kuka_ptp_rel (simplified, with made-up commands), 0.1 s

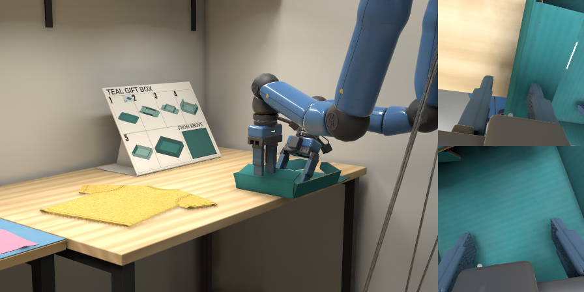R joints 3 -2 97 28 -88 -75, 455 -129 20, 14 46 -88, 96 -29 0, 93. L joints -27 13 93 0 -106 19, 467 17 69, 1 -1 -100, -14 -99 1, 43. Torso joints 699. Base. Camera -302 1498 414, 52 -84 -17, -85 -53 0

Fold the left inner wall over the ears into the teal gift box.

R: GRIP(94.0)
L: PTP_REL {A1 -0.09, A2 0.05, A3 -0.46, A4 0.01, A5 0.41, A6 0.09}
L: GRIP(33.7)
